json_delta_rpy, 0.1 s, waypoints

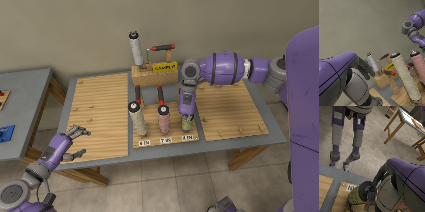R 493 -89 201, 13 -12 -98, -72 67 -18, 6, tips 18 31 106, 18 62 108, 7 43 74, -10 40 66. L 550 336 312, 27 -53 -81, -58 58 -57, 51, tips 15 -14 124, 24 -80 125, 6 -79 125, -10 -40 66. Base. Camera 212 189 861, 49 -24 -84, -51 -86 -6

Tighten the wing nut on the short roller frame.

{"right": {"position": {"x": -1.0, "y": -2.5, "z": -1.7}, "rotation": {"roll": 0.3, "pitch": -0.2, "yaw": -29.0}, "thumb": {"thumb_x": 0.1, "thumb_y": -0.3, "thumb_z": 0.9}, "index": {"index_x": -0.1, "index_y": 0.3, "index_z": -0.1}, "middle": {"middle_x": 0.0, "middle_y": 0.2, "middle_z": -0.5}, "ring": {"ring_x": -0.1, "ring_y": 0.6, "ring_z": -0.6}}, "left": {"position": {"x": -0.6, "y": -1.1, "z": 0.7}, "rotation": {"roll": 0.2, "pitch": 0.2, "yaw": 0.0}, "grip": 0.54, "thumb": {"thumb_x": 0.0, "thumb_y": -0.1, "thumb_z": 0.0}, "middle": {"middle_x": 1.0, "middle_y": -0.3, "middle_z": -0.1}, "ring": {"ring_x": 0.0, "ring_y": 0.0, "ring_z": 0.1}}, "base": {"forward": -0.3, "left": -0.3, "turn_left": 0.0}}
